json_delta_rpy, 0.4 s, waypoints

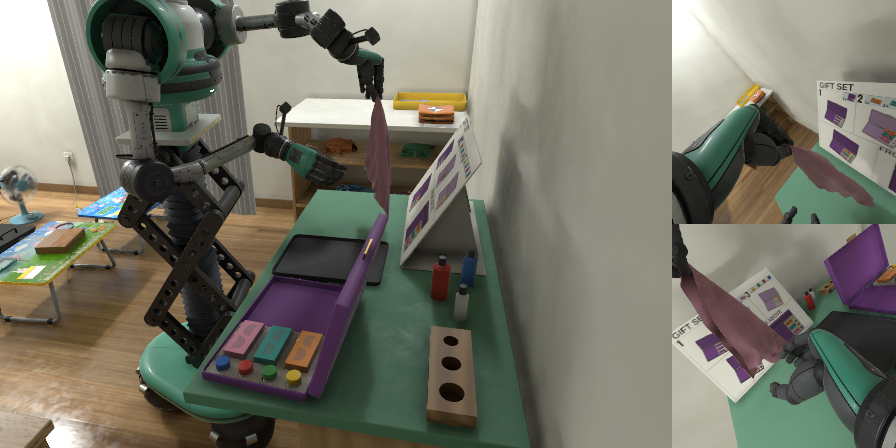R 427 -39 954, 82 36 -44, 40 -92 0, 41, tips 15 19 125, 21 74 125, 4 75 126, -13 75 122, -28 77 109. L 528 -46 1145, 21 17 -96, -55 -79 -26, 0, tips 13 -41 125, 21 -50 126, 4 -50 126, -13 -47 122, -27 -49 110. Base. Camera 499 -1200 1358, -6 89 -45, 100 6 -2

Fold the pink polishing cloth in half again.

{"right": {"position": {"x": 0.2, "y": 0.1, "z": 0.0}, "grip": 0.43, "thumb": {"thumb_x": 0.1, "thumb_y": -0.1, "thumb_z": -0.2}, "index": {"index_x": 0.1, "index_y": 0.0, "index_z": 0.5}, "middle": {"middle_x": 0.0, "middle_y": 0.2, "middle_z": 0.0}, "ring": {"ring_x": 0.2, "ring_y": 0.5, "ring_z": -0.3}, "little": {"little_x": 0.1, "little_y": 0.0, "little_z": 0.0}}, "left": {"position": {"x": -0.1, "y": -0.1, "z": 0.1}, "thumb": {"thumb_x": 3.9, "thumb_y": -18.8, "thumb_z": -7.1}, "index": {"index_x": -1.0, "index_y": 11.3, "index_z": -4.2}, "middle": {"middle_x": 0.9, "middle_y": 5.9, "middle_z": -2.7}, "ring": {"ring_x": 0.0, "ring_y": 0.4, "ring_z": 0.0}, "little": {"little_x": 0.1, "little_y": 0.0, "little_z": 0.0}}}
